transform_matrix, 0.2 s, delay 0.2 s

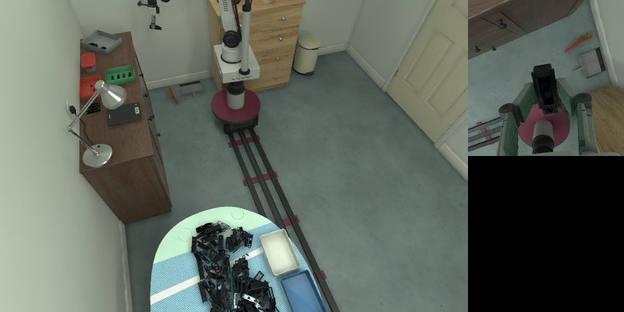R 597 -205 997, 17 -6 -98, -14 -99 4, 30. Base. Camera 458 1943 2151, -13 -57 -81, -98 22 0
matrix: 0.976 -0.138 0.170 0.597 -0.130 -0.990 -0.059 -0.205 0.176 0.036 -0.984 0.997; gripper: 0.030
base: 0.000 0.000 0.000

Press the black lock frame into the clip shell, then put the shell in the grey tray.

matrix: 0.976 -0.138 0.170 0.597 -0.129 -0.990 -0.061 -0.205 0.177 0.037 -0.984 0.998; gripper: 0.000
base: 0.000 -0.006 -0.021
